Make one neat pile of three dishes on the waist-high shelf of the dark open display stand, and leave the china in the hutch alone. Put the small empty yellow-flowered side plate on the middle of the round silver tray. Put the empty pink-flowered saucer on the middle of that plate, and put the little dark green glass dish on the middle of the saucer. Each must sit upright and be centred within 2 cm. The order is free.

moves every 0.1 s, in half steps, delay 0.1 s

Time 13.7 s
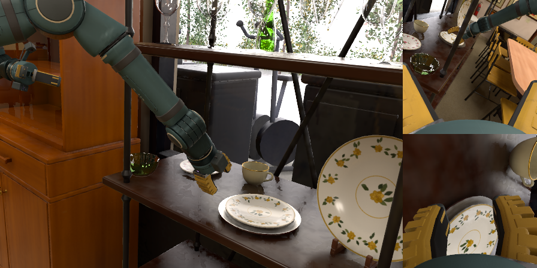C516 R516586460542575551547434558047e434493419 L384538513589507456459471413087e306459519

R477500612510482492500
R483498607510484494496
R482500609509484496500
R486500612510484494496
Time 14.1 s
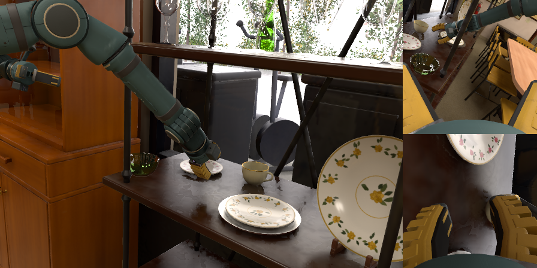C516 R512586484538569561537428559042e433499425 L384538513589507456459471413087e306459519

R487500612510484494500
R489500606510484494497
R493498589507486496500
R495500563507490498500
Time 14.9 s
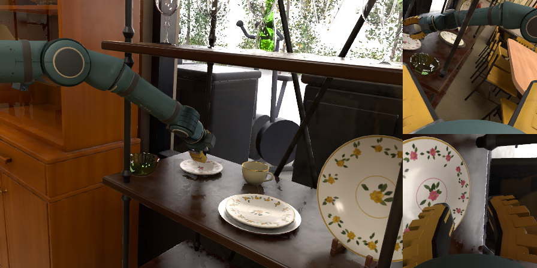C516 R508586514531562572524421557038e429519438 L384538513589507456459471413087e306459519

hold
hold
hold
hold
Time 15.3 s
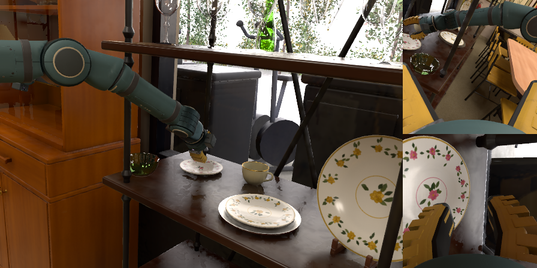C516 R508586513531561572524421556038e429519438 L384538513589507456459471413087e306459519

hold
R502512500
R501524502
R500532502
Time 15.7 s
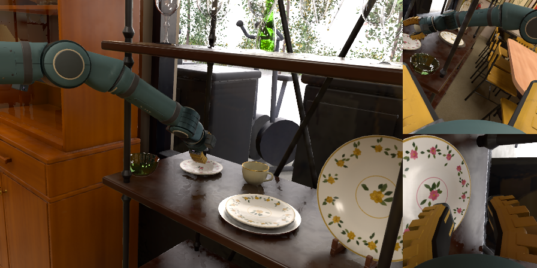C516 R509587514531561572524421556038e429520438 L384538513589507456459471413087e306459519

R500532500
R499526494
R497516487
R496506474e505472495
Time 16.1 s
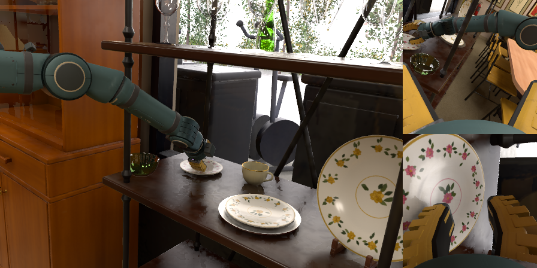C516 R509594513531561573524421556038e429526437 L384538513589507456459471413087e306459519

R493504461
R489506450
R488506439
R484504428
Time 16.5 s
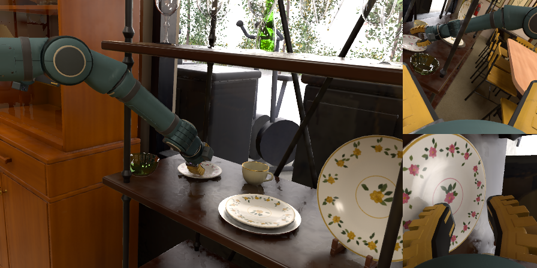C516 R507594504532561573524421556037e431517434 L384538513589507456459471413087e306459519

R481504415
R481504409
R480504405
R480504403
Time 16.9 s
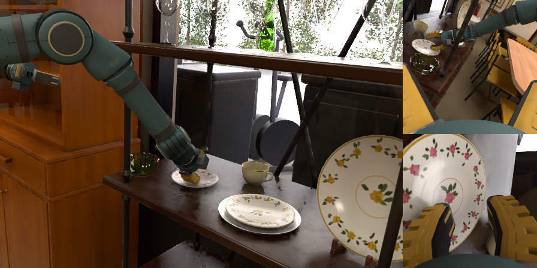C516 R503593486532561572524421556037e436505422 L384538513589507456459471413087e306459519

R480506403e508464450
R482506403
R482504405
R483504416
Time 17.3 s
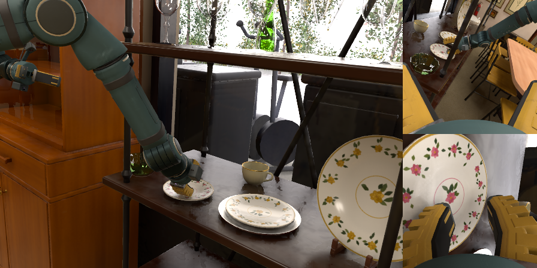C516 R499594465532561572524421556037e438496411 L384538513589507456459471413087e306459519

R485504424
R486504437
R490504448
R492504465
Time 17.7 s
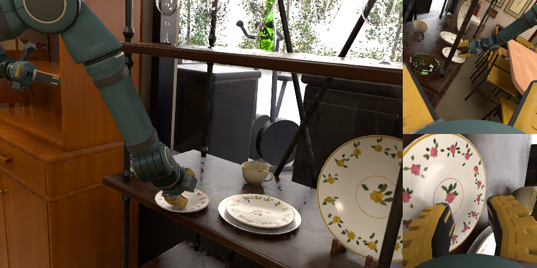C516 R496594450532561572524421556037e439492402 L384538513589507456459471413087e306459519

R497502479
R498492489
R496480491
R482476489500504500500
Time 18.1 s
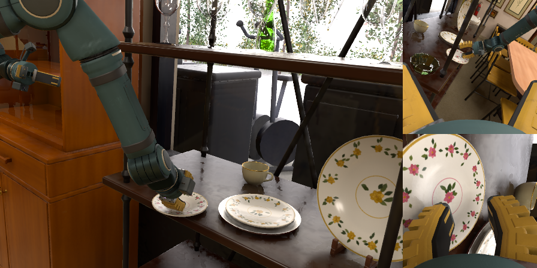C516 R495592446531562572524421557038e439490399 L384538513589507456459471413087e306459519

R463482481502508499500
R447492471502516499500
R443502462504522499500
R454516462507526498500
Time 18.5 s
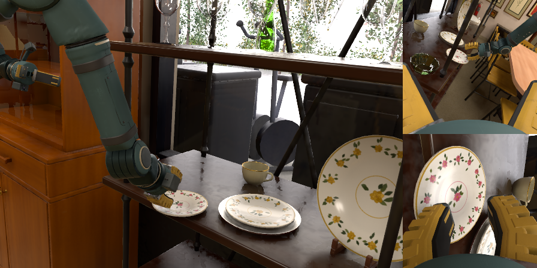C516 R487589441538560570529420553038e436483396 L384538513589507456459471413087e306459519

R473532465505528495500
R489540477503522497500
R498538491502514499500
R500524498502508499500
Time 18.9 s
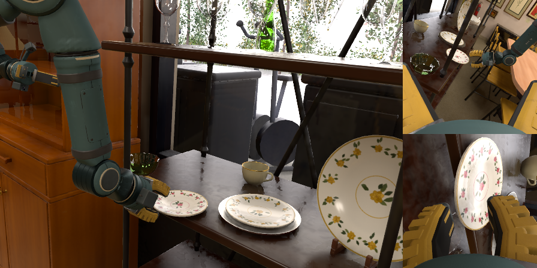C516 R481596435551557564535418545038e437485396 L384538513589507456459471413087e306459519

hold
hold
hold
R500500500
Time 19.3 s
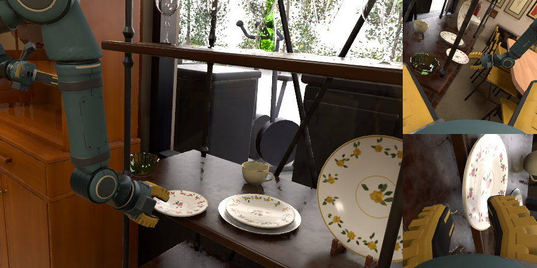C516 R481598434553556563536417543038e438488397 L384538513589507456459471413087e306459519

hold
R500500502
hold
hold
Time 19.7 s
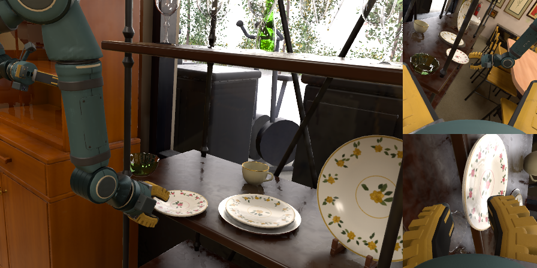C516 R481598435553556563536417543038e438488397 L384538513589507456459471413087e306459519

hold
R503506503
R509514506
R514518510
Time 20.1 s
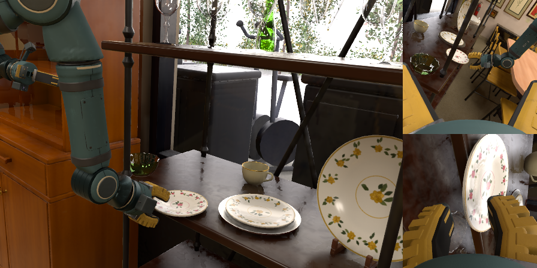C516 R482599435553556564536417543038e438488398 L384538513589507456459471413087e306459519

R518516512
R517510514
R517506516
R511502515
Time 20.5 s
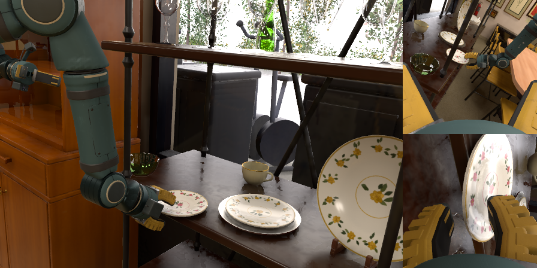C516 R485602438553556564536417543038e439492399 L384538513589507456459471413087e306459519

R507502512
hold
hold
R500500500500500500462
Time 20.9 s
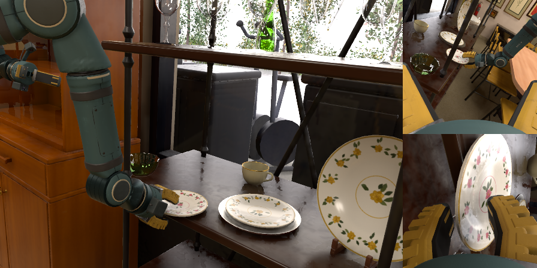C516 R487602440553556564536417543038e439493401 L384538513589507456459471413087e306459519

hold
hold
hold
hold
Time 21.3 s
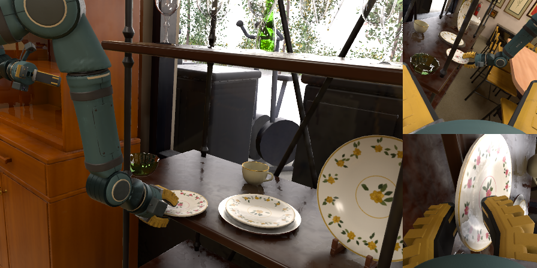C516 R487602440553556564536417543015e439493401 L384538513589507456459471413087e306459519

hold
R500498500
R501492502502500499500
R503480505508500494500
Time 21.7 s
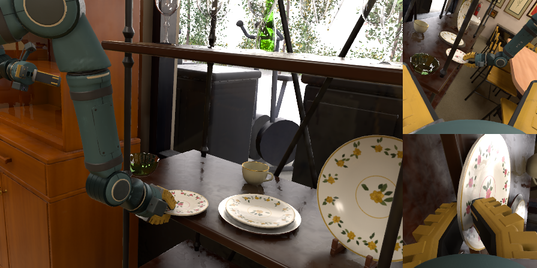C516 R487602440553555564535417543002e439493401 L384538513589507456459471413087e306459519

R506462510515500487500
R513444515520500484500
R527438517518500486500
R542440514513500489500
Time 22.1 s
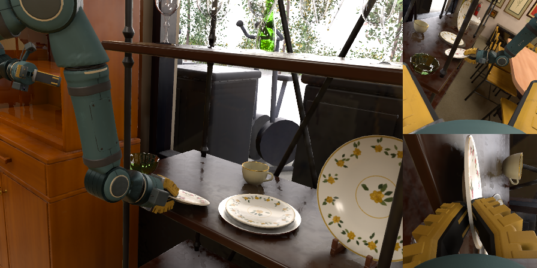C516 R489592443558543569528410533001e439491399 L384538513589507456459471413087e306459519

R562450500508500492500
R579458486508500494500
R590472478
R591484479
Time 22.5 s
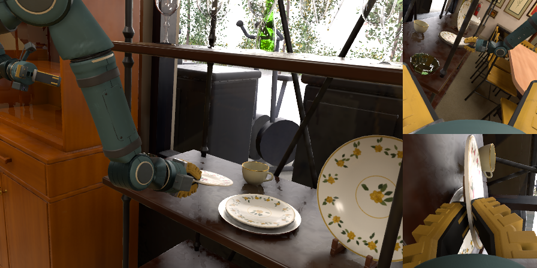C516 R504582442560535572522406527001e439489396 L384538513589507456459471413087e306459519

R595492482
R594500484
R592508483498500501500
R584510485
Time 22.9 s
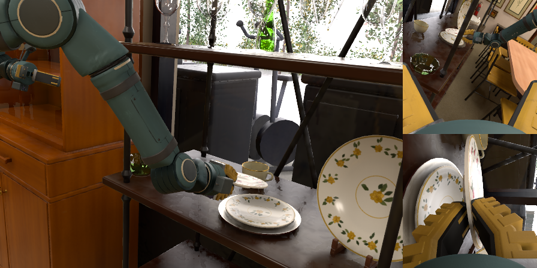C516 R524581438560535572523406527001e442497393 L384538513589507456459471413087e306459519

R562510488498502501500
R537508492498502501500
R517504496
hold
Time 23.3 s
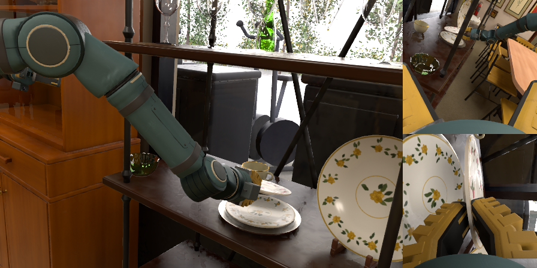C516 R536583436560537571524407529001e444508393 L384538513589507456459471413087e306459519

hold
R500500500
R500502500
R501510502
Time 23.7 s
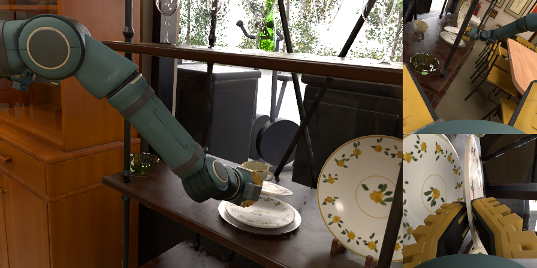C516 R536583436560537571524407529001e444509393 L384538513589507456459471413087e306459519

R503518503498500501500
R503526503495500505500
R501530502492500508500
R500526502485500511500
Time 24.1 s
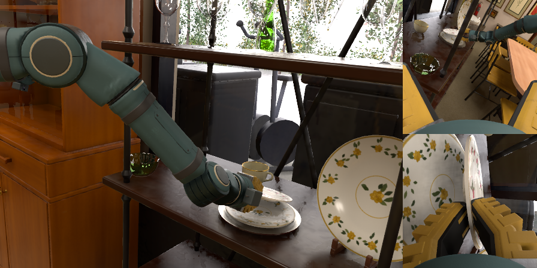C516 R537587436559541570526409531001e445512394 L384538513589507456459471413087e306459519

R498520500480500516500
R497516497477500519500
R497518497476500521500
R499516498477500517500
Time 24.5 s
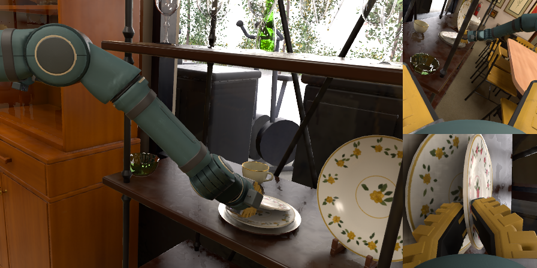C516 R536592436552557563537418544001e444512399 L384538513589507456459471413087e306459519

R500514498480500514500
R500504500485500513500
R501492502487500513510
R504486507487500513500
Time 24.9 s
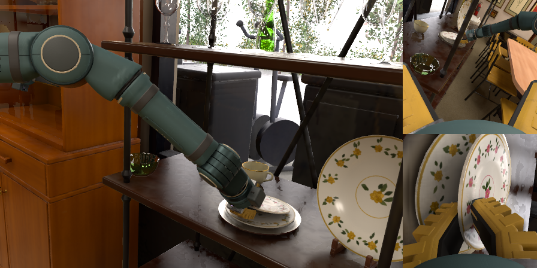C516 R537593436545570555545429554002e443514404 L384538513589507456459471413087e306459519

R506488510485500513527
R503492505483502512500
R500492500485502511529
R494496492492500508500
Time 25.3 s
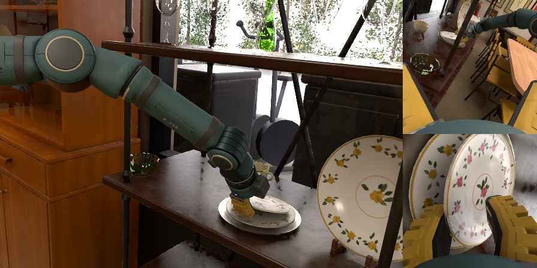C516 R537591437539580546551440562042e442516410 L384538513589507456459471413087e306459519

R491498486497500503505
R488498483
R485500486
R490500491
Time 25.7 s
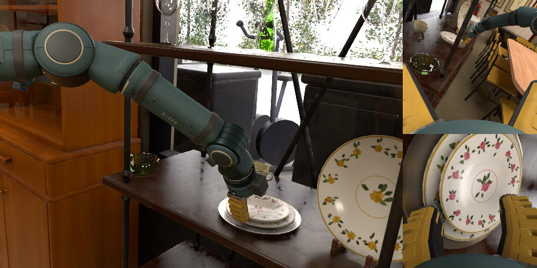C516 R535591434537582544553443563057e442513410 L384538513589507456459471413087e306459519

hold
hold
hold
R496484493
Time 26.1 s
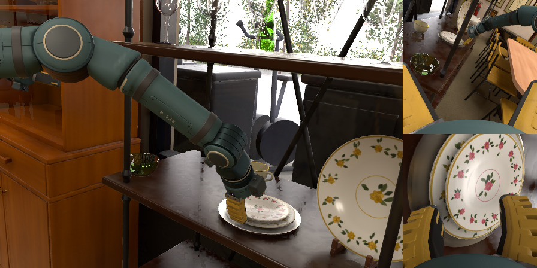C516 R534591433537582544553443563057e442511410 L384538513589507456459471413087e306459519

R489468487
R473460483e486438507
R454468485498504501496
R435472497497508503500
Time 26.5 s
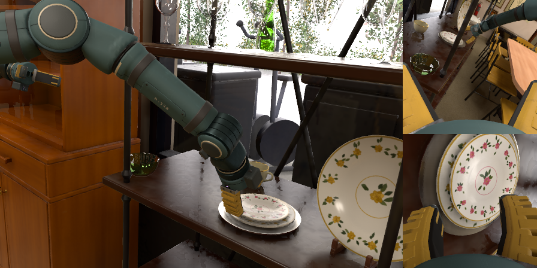C516 R530584430537582544553443563057e440503410 L384538513589507456459471413087e306459519

R416476509495512505500
R403482518494516507500
R397484527494520507493
R397488533494520507500e445430530
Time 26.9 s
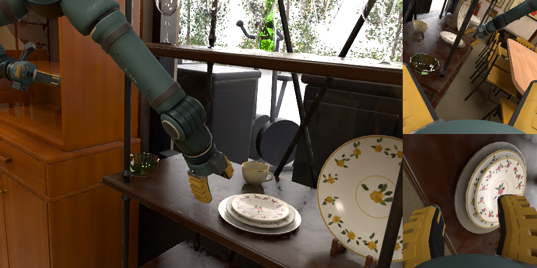C516 R512579432539584537561446558051e432483414 L384538513589507456459471413087e306459519

R394490538494520509496
R396492541494520509500
R400492540494520507496
R401494542494522507500
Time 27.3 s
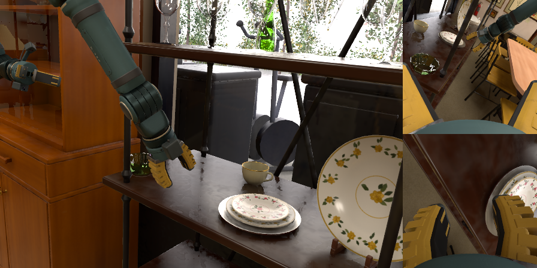C516 R489577441539588528572452550044e420469419 L384538513589507456459471413087e306459519

R401496546496522507497e444466536
R400498550497520505500
R402498550497520503496
R405500551497520503500
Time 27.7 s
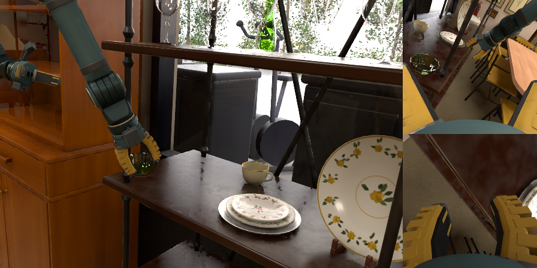C516 R468576451539590519581456540040e407461427 L384538513589507456459471413087e306459519

R404504555500520502500
R416512550501518494500
R427514548503516486500
R436514553504516482496
